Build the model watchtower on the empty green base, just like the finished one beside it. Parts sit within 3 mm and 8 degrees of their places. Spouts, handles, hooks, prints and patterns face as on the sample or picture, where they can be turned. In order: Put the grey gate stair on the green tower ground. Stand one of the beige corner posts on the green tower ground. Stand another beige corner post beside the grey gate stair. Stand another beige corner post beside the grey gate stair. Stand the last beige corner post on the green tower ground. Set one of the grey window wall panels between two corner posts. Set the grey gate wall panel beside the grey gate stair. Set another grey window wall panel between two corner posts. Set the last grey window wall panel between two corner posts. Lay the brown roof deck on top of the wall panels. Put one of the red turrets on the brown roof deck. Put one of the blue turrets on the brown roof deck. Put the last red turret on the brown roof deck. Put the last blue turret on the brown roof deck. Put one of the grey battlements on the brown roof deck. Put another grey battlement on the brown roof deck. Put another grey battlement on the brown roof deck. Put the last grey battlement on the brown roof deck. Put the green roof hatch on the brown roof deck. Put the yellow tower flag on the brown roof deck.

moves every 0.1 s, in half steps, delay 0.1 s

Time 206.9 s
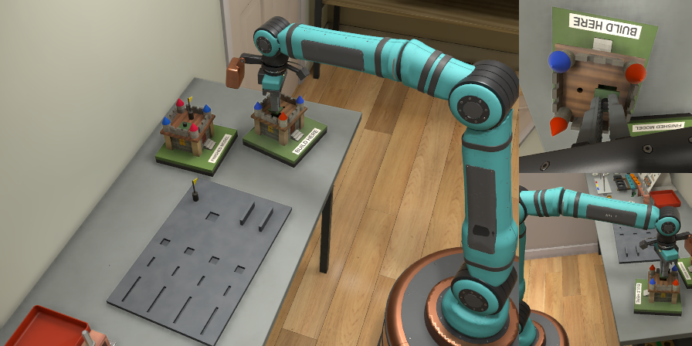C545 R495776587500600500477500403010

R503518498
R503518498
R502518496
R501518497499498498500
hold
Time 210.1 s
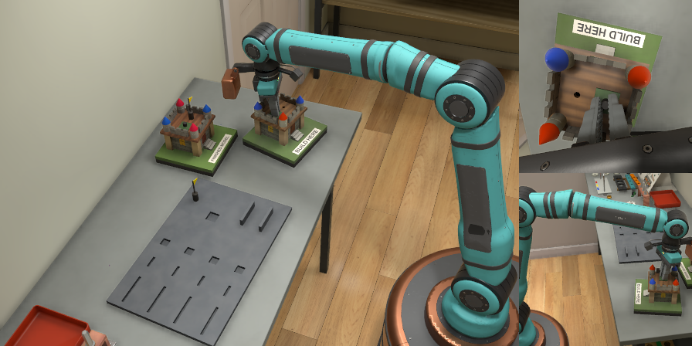C545 R495779587513599497482500402010

hold
hold
R502496499
R502484499
R501470497
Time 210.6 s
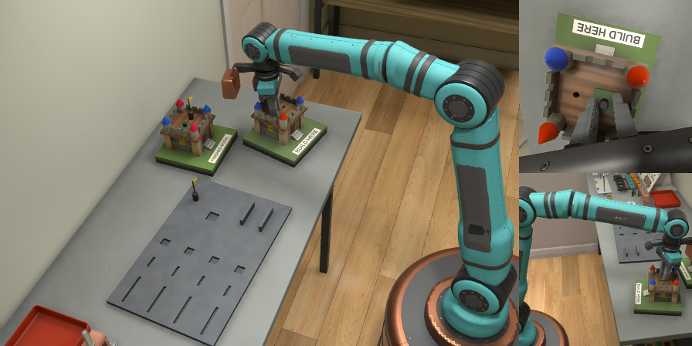C545 R495779587513599497482499402021

R501446494
R495428489501498502500
R478418469501490502500
R454424447499480503500
R435452425500468504500
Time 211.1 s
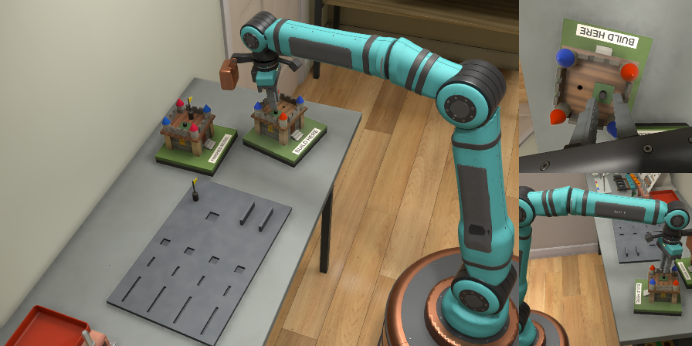C545 R493768584512599498485500401021

R422484412500460504510
R420508409502456506500
R418518406499454506500
R418522406497454507500
R418524406497454507500
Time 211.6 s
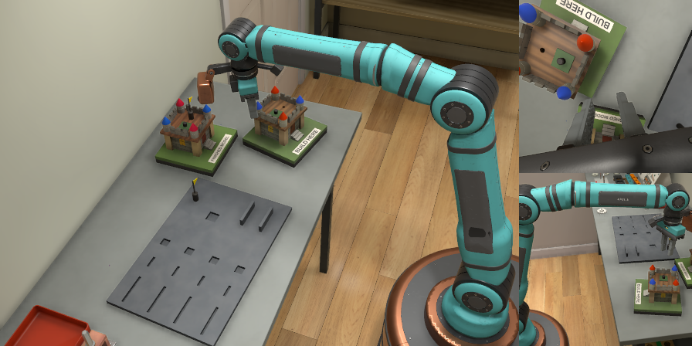C545 R477766567509600501514500401031

R418524406497454507500
R418524406498454508500
R418522406497454507500
R418522406497454507500
R418524406496454505500
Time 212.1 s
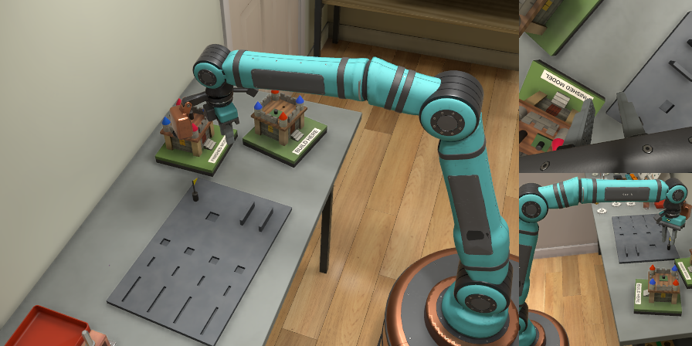C545 R459771547504600502546500411031

R418524406495454508500
R421526408494460506500
R428530415496466505500
R448532438498478504500
R469536463
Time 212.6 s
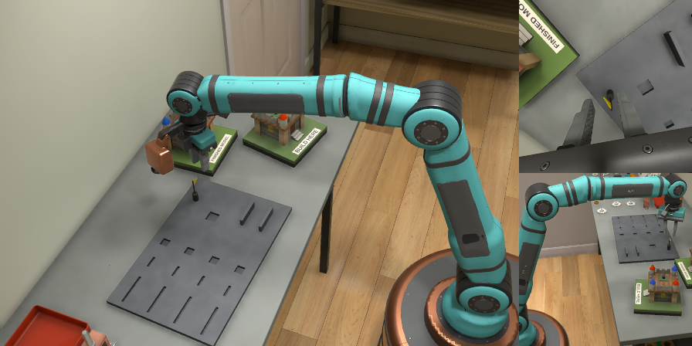C545 R444776530501600500569500427031

R487524484
hold
hold
R502498499
hold
hold
